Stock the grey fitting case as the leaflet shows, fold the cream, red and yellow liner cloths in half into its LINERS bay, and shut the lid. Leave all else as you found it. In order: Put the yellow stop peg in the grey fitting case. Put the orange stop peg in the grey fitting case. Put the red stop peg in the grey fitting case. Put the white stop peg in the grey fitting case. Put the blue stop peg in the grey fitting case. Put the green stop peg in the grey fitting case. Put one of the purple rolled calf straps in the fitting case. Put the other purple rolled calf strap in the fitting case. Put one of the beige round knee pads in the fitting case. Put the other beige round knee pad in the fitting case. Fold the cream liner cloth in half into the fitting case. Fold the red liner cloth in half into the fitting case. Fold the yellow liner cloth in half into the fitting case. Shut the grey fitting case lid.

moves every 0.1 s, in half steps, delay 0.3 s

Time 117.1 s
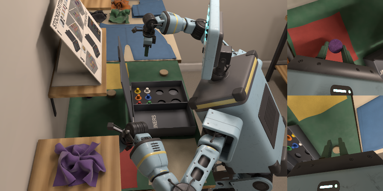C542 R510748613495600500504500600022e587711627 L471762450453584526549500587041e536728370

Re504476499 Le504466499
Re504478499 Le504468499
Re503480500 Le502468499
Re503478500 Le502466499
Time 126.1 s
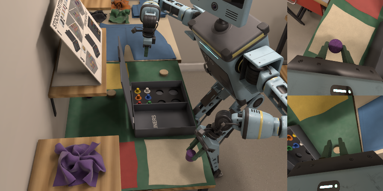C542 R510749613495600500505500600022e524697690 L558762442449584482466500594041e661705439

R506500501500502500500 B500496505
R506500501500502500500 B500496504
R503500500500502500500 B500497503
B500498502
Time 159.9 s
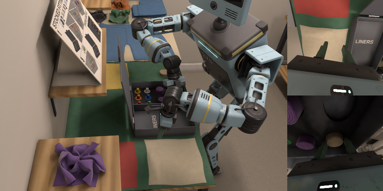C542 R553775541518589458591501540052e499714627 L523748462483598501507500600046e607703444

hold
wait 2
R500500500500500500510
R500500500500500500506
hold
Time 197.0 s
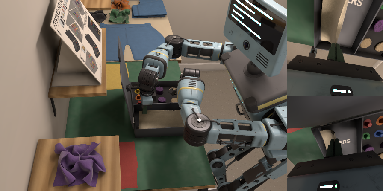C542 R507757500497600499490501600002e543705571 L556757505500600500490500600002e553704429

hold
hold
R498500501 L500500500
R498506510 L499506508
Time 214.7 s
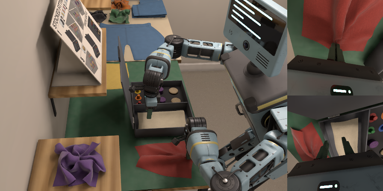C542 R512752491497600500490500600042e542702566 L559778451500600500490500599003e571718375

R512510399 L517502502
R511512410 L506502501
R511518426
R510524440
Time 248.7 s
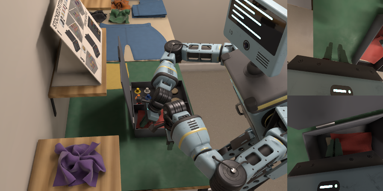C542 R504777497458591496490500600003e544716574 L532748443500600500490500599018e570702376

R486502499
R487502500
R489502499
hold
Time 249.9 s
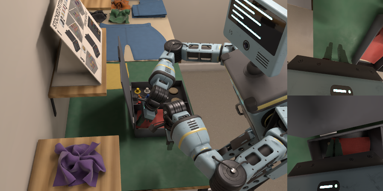C542 R500773497459591496490500600003e544713573 L532748443500600500490500599018e570702376

R542458525504500471500
R534470521504500476500
R519484513501500486500e503486510
hold
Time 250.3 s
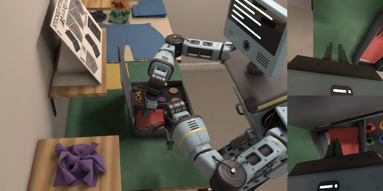C542 R508761502480598498490500600003e544707576 L532748443500600500490500599018e570702376

R501500502
hold
hold
hold
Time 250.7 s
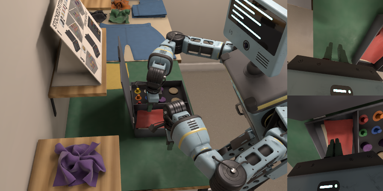C542 R513757505491600499490500599003e545704578 L532748443500600500490500599018e570702376

B500498500
B500496500
B500492500
B500489500
B500486500
B500483500
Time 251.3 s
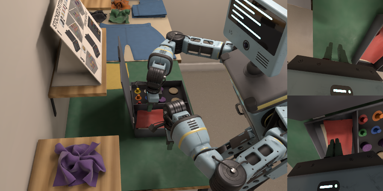C542 R513757505492600499490500599003e545704579 L532748443500600500490500599018e570702377

B500480500
B500478500
B500476500
B500473500
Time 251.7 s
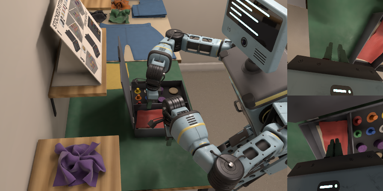C542 R512757511491600499490500600003e544704585 L532748449500600500490500599018e569702383

B500471500
B500468501
B500466501
B500465500
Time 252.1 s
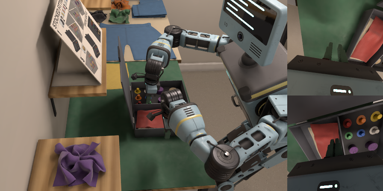C542 R511757522491600499490500600003e543704595 L531748460500600500490500599018e568702393

B500465500
B500464500
B500462500
B500461500
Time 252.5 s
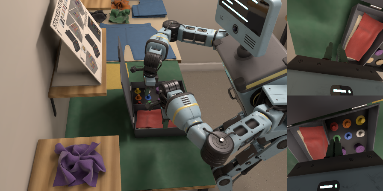C542 R510757537491600499490500599003e541704610 L529748474500600500490500599018e567702408

B500461500
B500461500
B500461500
B500462501
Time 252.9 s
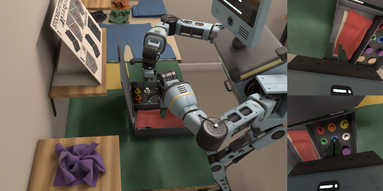C542 R508757553491600499490500599003e540704626 L528748491500600500490500599018e565702424

B501463501
B501464500
B500464500
B500466500
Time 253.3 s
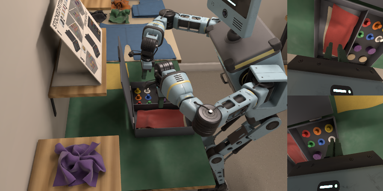C542 R506757570491600499490500599003e538704643 L526748508500600500490500599018e563702441

B500468500
B500470500
B500472500
B500474500
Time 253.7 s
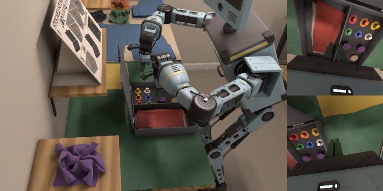C542 R504757586492600499490500599003e536704659 L524748524500600500490500599018e561702457

B500476500
B500479500
B500482500
B500485500
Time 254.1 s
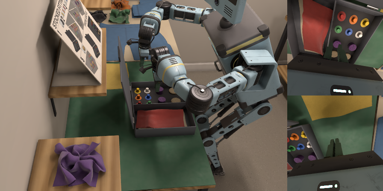C542 R503757598492600499490500599003e535704671 L523748536500600500490500599018e560702469

B500488500
B500491500
B500494500
hold
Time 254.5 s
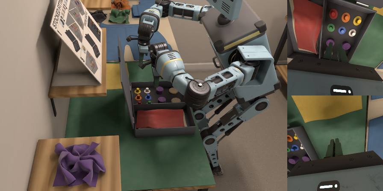C542 R502757606492600499490500599003e534704680 L522748544500600500490500599018e559702477

hold
hold
hold
hold
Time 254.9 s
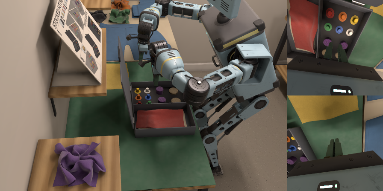C542 R502757609492600499490500599003e534704682 L522748547500600500490500599018e559702480

R490504498500500500540
R479508494500500497540
R474510491500500497540
R472512492500500497540
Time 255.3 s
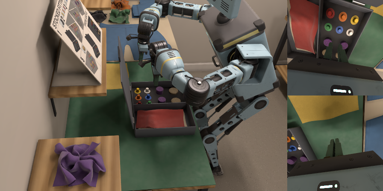C542 R502757609492600499490500599003e534704682 L522748547500600500490500599018e559702480

R470516492500500497540
R467518491500500497540
R464520491500500497540
R462524492500500497531
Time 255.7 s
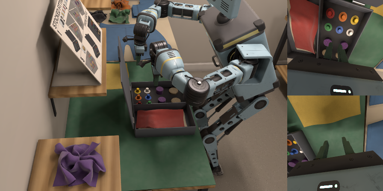C542 R497759607494600499490500599051e532705678 L522748547500600500490500599018e559702480

R462528492502500496500
R464530494502500496500
R464530494500500497500
R465532495
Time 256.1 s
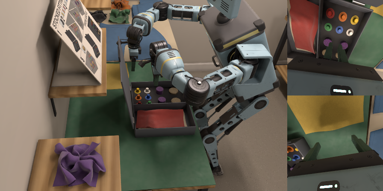C542 R489764605496600499490500599108e531708672 L522748547500600500490500599018e559702480

R469534497499500498500
R476532496
R486530499
R493530501
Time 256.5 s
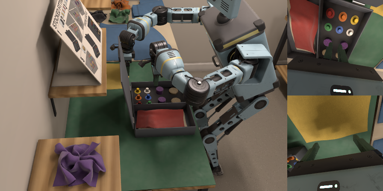C542 R481770604499600500490500599110e530711664 L522748547500600500490500599018e559702480

R497528500
R499526498502500499500
R499516498
hold
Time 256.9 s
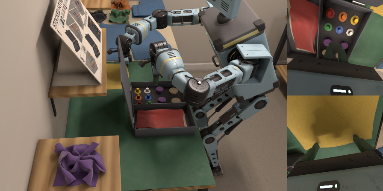C542 R477777603500600499490501599110e530714660 L522748547500600500490500599018e559702480

hold
R510504502
R521504503
R532504504
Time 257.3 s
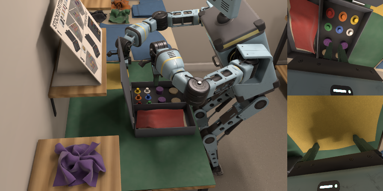C542 R477780603500600500490500599110e530716659 L522748547500600500490500599018e559702480

R541504505
R545504507
R546504506
R546504506
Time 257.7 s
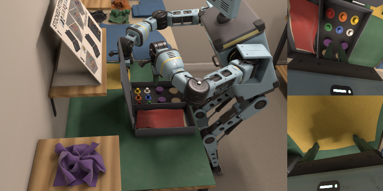C542 R481780604500600500490500599110e530716663 L522748547500600500490500599018e559702480

R544504505
R536504506
R529504504
R518504503
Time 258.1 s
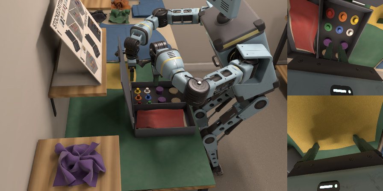C542 R490780605500600500490500599110e531716670 L522748547500600500490500599018e559702480

R510504502
hold
hold
R515504503 L500500500500500500524
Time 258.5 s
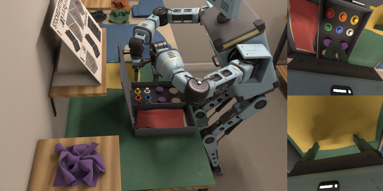C542 R495780606500600500490500600110e532716674 L522748547500600500490500599018e559702480

R527504504
R532504504500500500500
R534504506
R538504505
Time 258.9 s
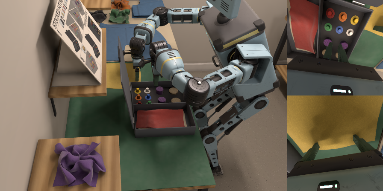C542 R497780606500600500490500599110e532716674 L522748547500600500490500599026e559702480

R539504504
R544504505
R549504506
R552504506
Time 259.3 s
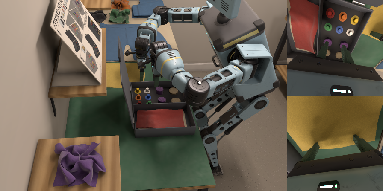C542 R504780607499600500490500599110e533717678 L522748547500600500490500599042e559702480

R552504506e504496515
R555504506
R558504507
R559504508
